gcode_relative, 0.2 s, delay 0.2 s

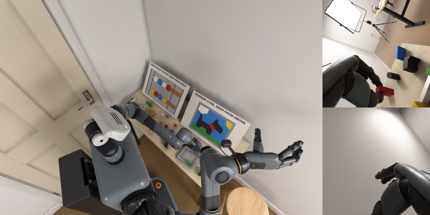R 559 -206 674, 89 44 -13, 46 -86 23, 96, tips 17 -13 122, 29 106 123, 6 107 125, -18 107 121. L 488 -3 103, 50 -13 -86, -7 98 -19, 0, tips 16 -34 123, 24 -56 124, 6 -44 68, -13 -40 60. Base. Camera 157 -317 1249, 17 56 -81, 91 -40 -9

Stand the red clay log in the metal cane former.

T2 G91 G1 X-6.7 Y4.6 Z12.6 A-0.6 B-0.2 C-6.5 S0.0
T2 M100 (middle) 0.0 -0.5 -1.6
T2 M100 (ring) -0.1 -0.9 -1.5
